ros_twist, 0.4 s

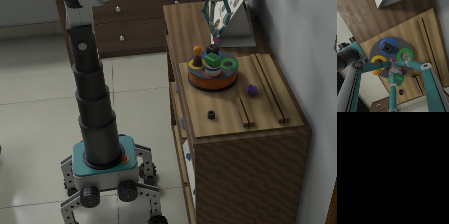R 504 -99 199, 1 -2 -100, 53 -85 3, 10, tips 0 -11 198, 11 6 199, -9 6 199. Base. Camera 113 -1674 1174, 9 76 -64, 99 -16 -5

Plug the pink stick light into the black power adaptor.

twist: {linear: {x: -0.006, y: 0.052, z: -0.052}, angular: {x: 0.01, y: -0.01, z: 0.13}}
gripper: {position: 0.009}
thumb: {thumb_x: 0.000, thumb_y: 0.000, thumb_z: 0.000}
index: {index_x: 0.000, index_y: 0.000, index_z: 0.000}
middle: {middle_x: 0.000, middle_y: 0.000, middle_z: 0.000}
cmd_vel: {linear: {x: 0.000, y: 0.000}, angular: {z: 0.000}}
